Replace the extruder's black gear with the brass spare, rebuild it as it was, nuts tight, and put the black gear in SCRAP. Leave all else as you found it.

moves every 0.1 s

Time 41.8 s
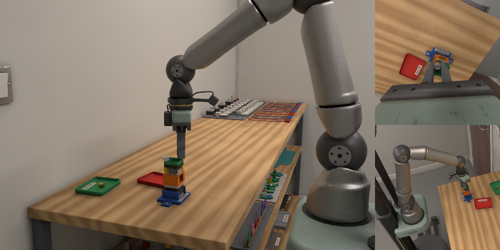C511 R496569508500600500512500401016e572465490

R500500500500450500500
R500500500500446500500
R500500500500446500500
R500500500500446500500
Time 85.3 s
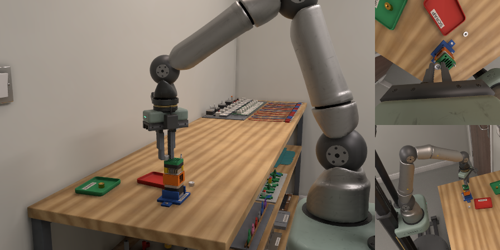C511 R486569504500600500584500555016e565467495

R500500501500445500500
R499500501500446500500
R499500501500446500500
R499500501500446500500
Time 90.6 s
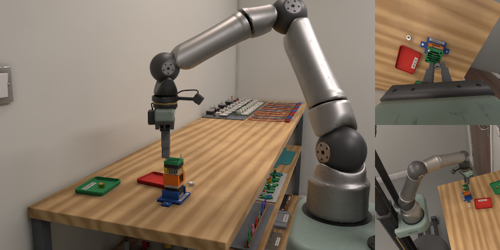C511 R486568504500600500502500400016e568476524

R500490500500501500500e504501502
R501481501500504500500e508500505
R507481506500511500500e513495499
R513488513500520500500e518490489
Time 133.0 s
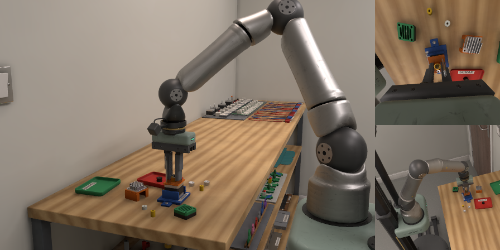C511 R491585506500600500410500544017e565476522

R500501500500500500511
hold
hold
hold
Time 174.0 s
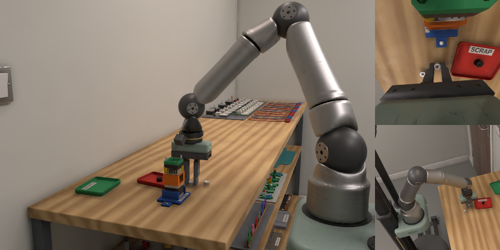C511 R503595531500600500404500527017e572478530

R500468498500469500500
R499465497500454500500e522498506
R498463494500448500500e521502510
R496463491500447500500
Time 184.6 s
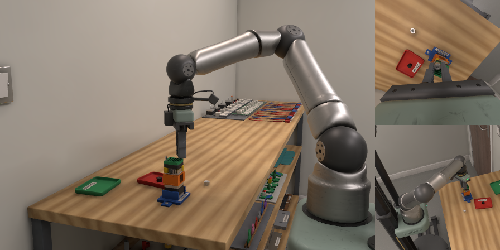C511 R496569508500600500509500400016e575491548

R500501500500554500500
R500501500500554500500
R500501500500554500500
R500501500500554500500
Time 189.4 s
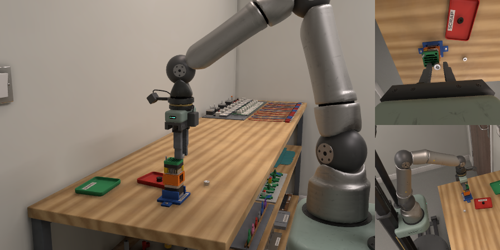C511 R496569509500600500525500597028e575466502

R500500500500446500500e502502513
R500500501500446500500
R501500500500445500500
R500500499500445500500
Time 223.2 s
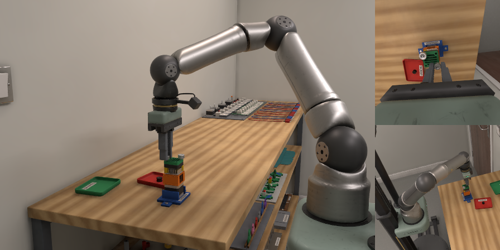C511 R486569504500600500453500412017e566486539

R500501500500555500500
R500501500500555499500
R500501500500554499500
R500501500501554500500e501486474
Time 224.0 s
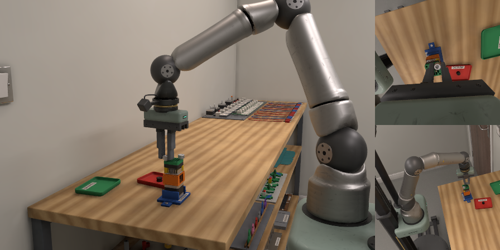C511 R486569504500600500417500556017e567472515

R500500500500554499500
R500500500500554499500e498496486
R500500500500554500500
R500500500500554500500
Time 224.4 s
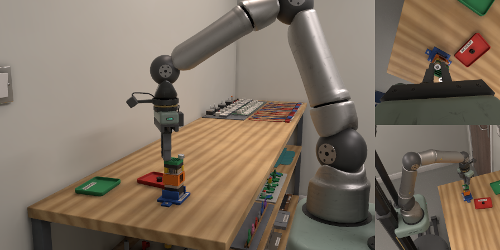C511 R486569504500600500486500599017e567470508

R500500500500554500500
R500500500500555500500
R500500500500555500500
R500500500500554500500e499499494
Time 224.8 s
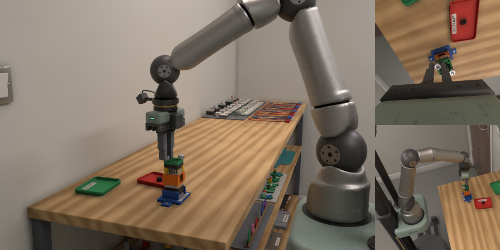C511 R486569504500600500565500576017e566469502

R500500500500554500500
R500500501500555500500
R500500501500555500500
R500500501500554500500
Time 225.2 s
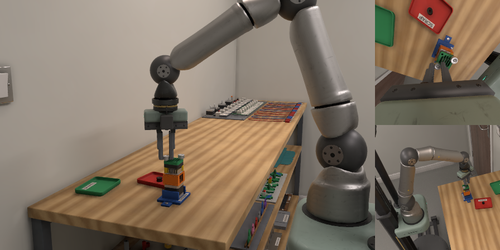C511 R486569504500600500600500503017e566468499

R500500501500554500500
R500500501500555500500
R500500501500555500500
R500500501500554500500
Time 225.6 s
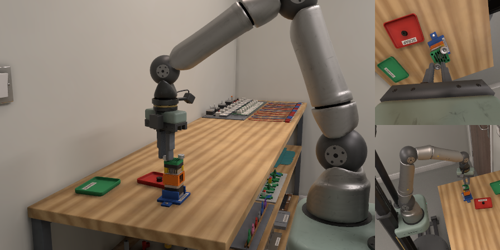C511 R486569504500600500569500428017e565468496

R500500500500554500500e499500498
R500500500500551500511
R500500500500531500500
R500500500500510500500
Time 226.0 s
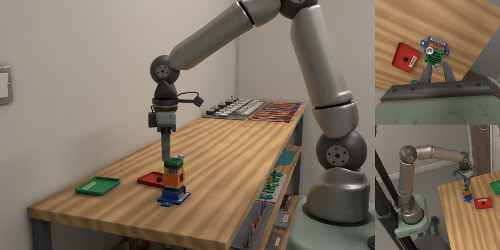C511 R486569504500600500508500400028e565468494

hold
R500500500500496500500
R500500500500477500500
R501500500500456500500
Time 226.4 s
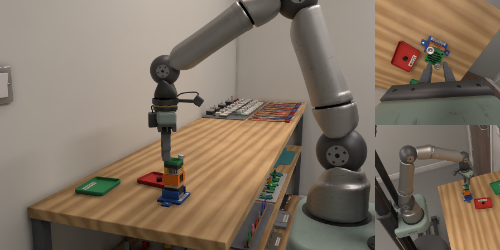C511 R486569504500600500522500402028e565468495

R501500500500447500500
R500500500500446500500
R500500500500445499500
R500500500500445500500e500501509
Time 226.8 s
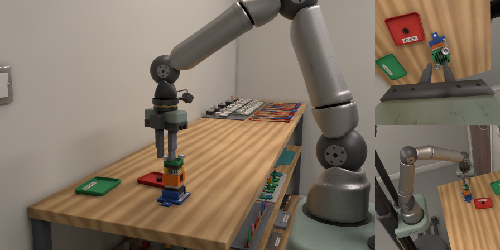C511 R486569504500600500587500450028e565468497

R500500500500446500500
R500500501500446500500
R499500499500445500500
R500500500500445500500
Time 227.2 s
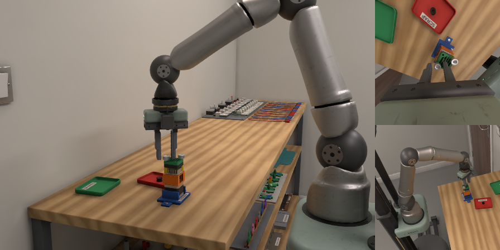C511 R486569504500600500595500531028e566468500

R500500500500446500500
R500500500500446500500e501503511
R500500500500445500500
R500500500500446500500
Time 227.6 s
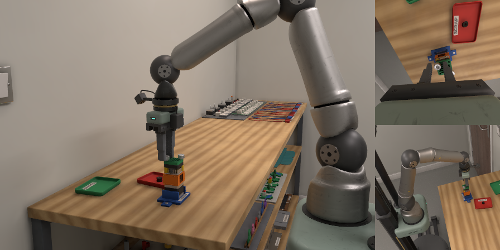C511 R486569504500600500541500591028e566469504

R500500499500446500500
R500501500500445500500e501504515
R500500501500445500500
R500500501500446500500
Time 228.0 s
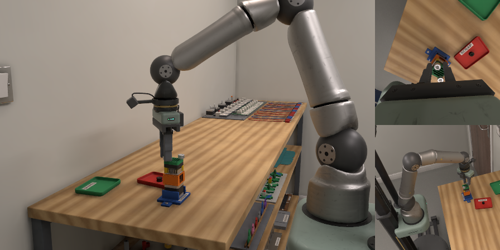C511 R486569504500600500459500591028e567470510

R500500499500446500500
R500500499500445500500e500507521
R500500500500445500500
R500500501500446500500
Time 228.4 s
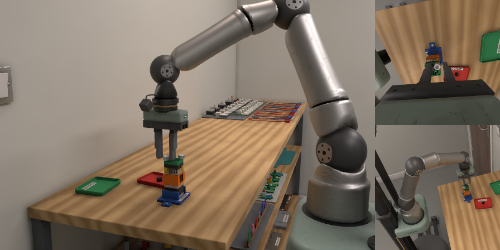C511 R486569504500600500405500531028e567473519

R500500500500446500500e500513525
R500501500500446500500
R500501500500446500500
R500500500500446500500
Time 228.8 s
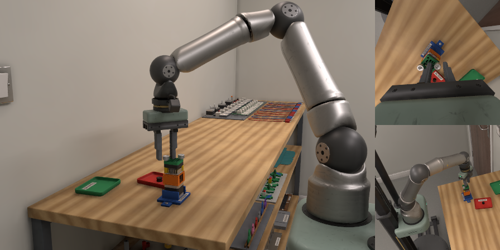C511 R486569504500600500413500450028e567479530

R500500500500446500500e497520529
R500500500500446500500
R500500500500445500500
R500500500500445500500
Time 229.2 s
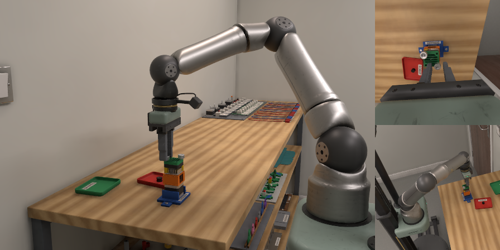C511 R486569504500600500479500402028e565489542

R500501500500446500500
R500501500500450500500
R500500500500469500500
hold
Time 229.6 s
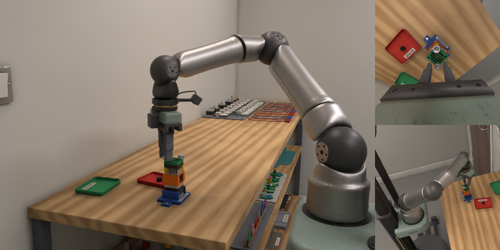C511 R486569504500600500545500411028e563498550

R500500499500499500500
hold
R500500500500500500472
hold
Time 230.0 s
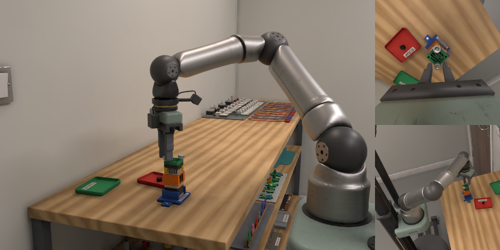C511 R486569504500600500547500412017e563498550

hold
hold
R500500500500504500500e500501501
R500500500500523500500
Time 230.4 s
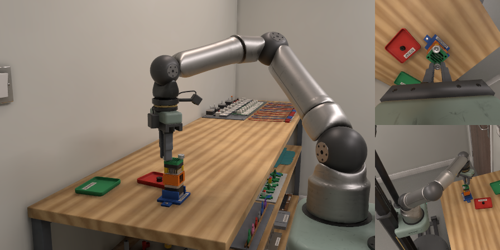C511 R486569504500600500540500408016e563498550

R500501500500544500500
R500501500500553500500
R500501500500554500500
R500501500500554500500
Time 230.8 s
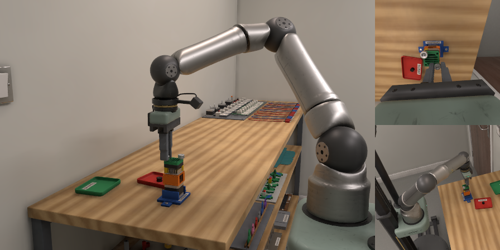C511 R486569504500600500462500407016e565488541

R500501500500554500500
R500501500500555500500e503481474
R500501500500555500500
R500501500500554500500
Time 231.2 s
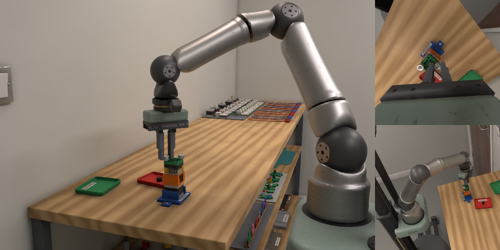C511 R486569504500600500406500466016e567479529

R500501500500554500500
R500501500500554500500
R500501500500554500500
R500500500500554499500e499492480
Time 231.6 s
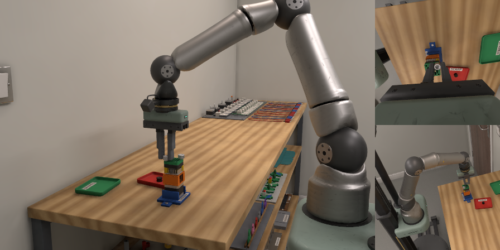C511 R486569504500600500412500547016e567473517

R500500500500555499500
R500500500500555500500
R500500500500554500500
R500500500500554500500
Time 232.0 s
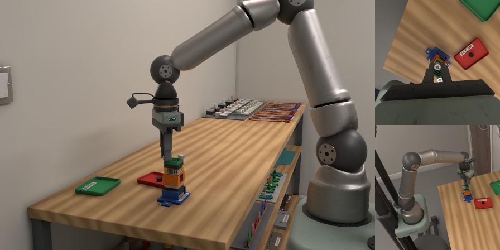C511 R486569504500600500476500597016e567470509

R500500500500554500500e498498490
R500500500500554500500
R500500500500555500500
R500500500500555499500
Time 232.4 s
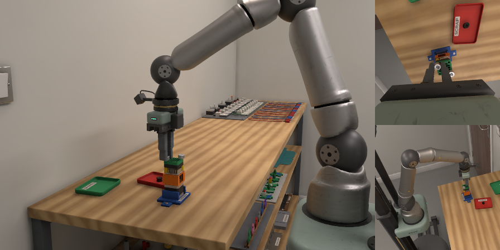C511 R486570504500600500556500583016e566469503

R500500500500554500500
R500500500500554500500
R500500500500554500500
R500500500500554500500
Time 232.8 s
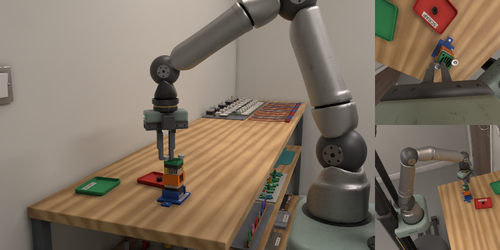C511 R486570504500600500599500514016e566468499

R500500500500555500500e499499496
R500500500500555500500
R500500500500554500500
R500500500500554500500
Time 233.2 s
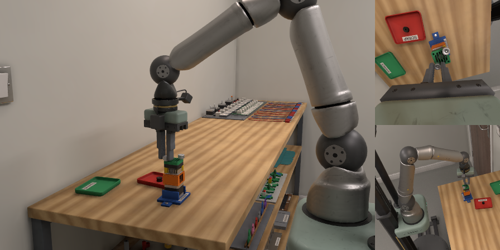C511 R486570504500600500577500436016e565468497

R500500500500555500500
R500500500500555500500
R500500500500550500512
R500500500500531500500
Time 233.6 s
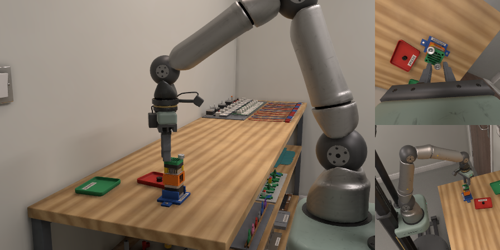C511 R486570504500600500511500401028e565467494

R500500500500507500500
R500500501500478500500
R500500500500456500500e501501507
R500500500500447500500
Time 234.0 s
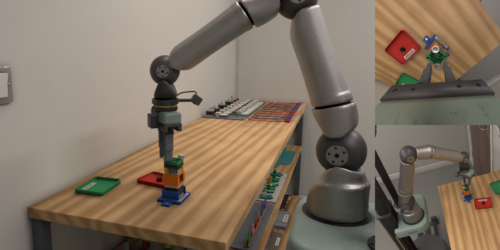C511 R486570504500600500550500413028e565468495

R500500500500446500500
R500500500500445500500
R500500500500445500500
R500500500500446500500
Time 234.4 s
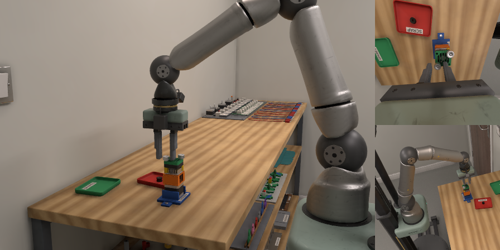C511 R486569504500600500598500479028e565468497

R500500500500446500500e501501509
R500500500500445500500
R500500500500445500500
R500500500500446500500
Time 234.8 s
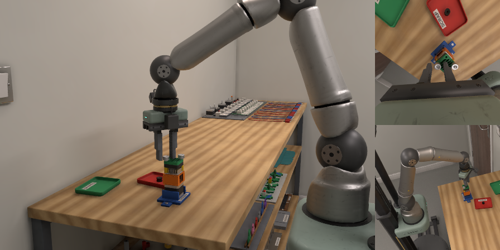C511 R486569504500600500581500559028e566468501

R500501500500446500500
R500500500500445500500e501503512
R500500500500450500500
R500500501500469500500
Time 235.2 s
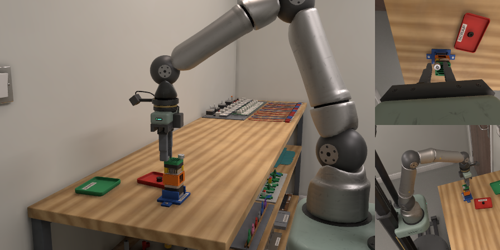C511 R486570504500600500518500598028e566469505

hold
hold
hold
R500500500500500500472
hold
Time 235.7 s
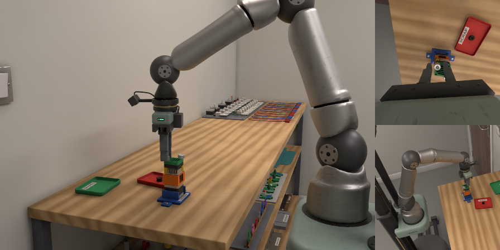C511 R486570504500600500514500599018e566469506

hold
hold
R500500500500513500500
R500500500500535500500
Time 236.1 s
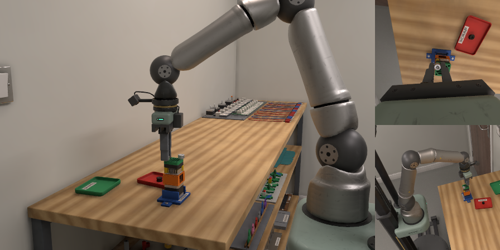C511 R486570504500600500522500598017e566469505

R500500500500549500500
R500500500500554500500
R500500500500555500500
R500500500500554500500
